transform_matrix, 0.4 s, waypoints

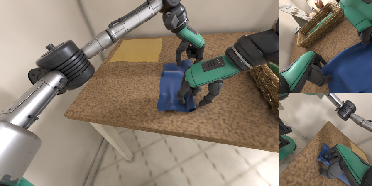R 471 -4 818, -1 3 -100, -15 99 3, 23, tips 15 21 125, 15 73 126, 7 44 74, -10 40 66, -21 39 60. L 657 30 818, -1 10 -100, -15 98 10, 23, tips 14 -21 124, 15 -73 125, 6 -44 75, -10 -40 66, -21 -39 60. Base. Head 22 28. Camera 243 34 1095, 59 33 -74, 35 -93 -14
right matrix: -0.989 -0.147 -0.010 0.471 -0.148 0.989 0.030 -0.004 0.005 0.031 -0.999 0.818; gripper: 0.023; thumb: 0.015 0.021 0.125; index: 0.015 0.073 0.126; middle: 0.007 0.044 0.074; ring: -0.010 0.040 0.066; little: -0.021 0.039 0.060
left matrix: -0.988 -0.151 -0.014 0.657 -0.152 0.984 0.098 0.030 -0.001 0.099 -0.995 0.818; gripper: 0.023; thumb: 0.014 -0.021 0.124; index: 0.015 -0.073 0.125; middle: 0.006 -0.044 0.075; ring: -0.010 -0.040 0.066; little: -0.021 -0.039 0.060
base: 0.000 0.000 0.000
head: 0.386 0.488

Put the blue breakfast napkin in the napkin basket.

right matrix: -0.989 -0.147 -0.010 0.471 -0.148 0.989 0.029 0.000 0.006 0.031 -1.000 0.816; gripper: 0.014; thumb: 0.015 0.027 0.125; index: 0.015 0.068 0.126; little: -0.021 0.039 0.059
left matrix: -0.988 -0.151 -0.015 0.657 -0.152 0.984 0.097 0.031 0.000 0.099 -0.995 0.818; gripper: 0.016; thumb: 0.015 -0.025 0.124; index: 0.015 -0.068 0.125
head: 0.385 0.488
